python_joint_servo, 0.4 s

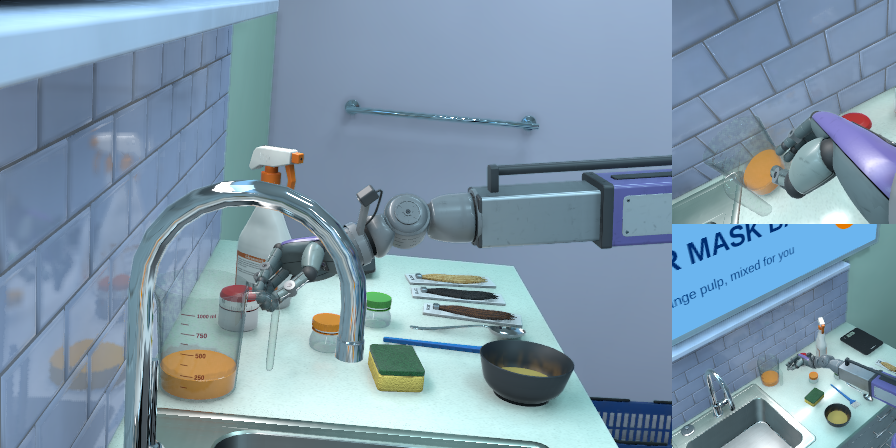R joints -30 82 157 37 -23 34, 724 484 1025, 6 87 -48, 99 -11 -7, 14, tips 15 33 122, 21 63 122, 4 62 123, -12 63 119, -28 66 108. Torso joints 703. Camera 158 1519 1436, 40 -88 -25, -90 -44 9
arm.servo_j([-0.518, 1.437, 0.157, 0.641, -0.395, 0.596])
arm.gripper.move(0.014)
arm.move_thumb(0.015, 0.033, 0.122)
arm.move_index(0.021, 0.063, 0.122)
arm.move_middle(0.004, 0.062, 0.123)
arm.move_ring(-0.012, 0.063, 0.119)
arm.move_little(-0.028, 0.066, 0.108)
torso.move(0.703)

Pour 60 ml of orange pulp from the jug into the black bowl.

arm.servo_j([-0.583, 1.458, 0.140, 0.075, -0.410, 1.209])
arm.gripper.move(0.024)
arm.move_thumb(0.015, 0.028, 0.122)
arm.move_index(0.021, 0.069, 0.123)
arm.move_middle(0.004, 0.067, 0.123)
arm.move_ring(-0.012, 0.067, 0.119)
arm.move_little(-0.027, 0.069, 0.108)
